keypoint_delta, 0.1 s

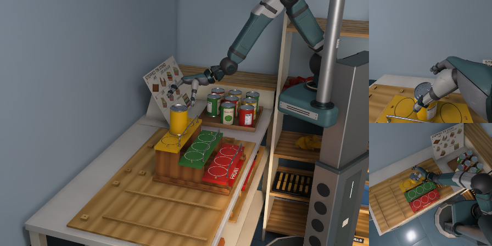R -8 653 1696, -45 72 -52, -84 -16 51, 96, tips 15 -9 124, 21 102 126, 4 102 126. Base. Camera 969, 0 41 91, 100 -1 0

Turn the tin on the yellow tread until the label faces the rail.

R491488493528523526517524507t500500500i500500500m500500500 B500500500
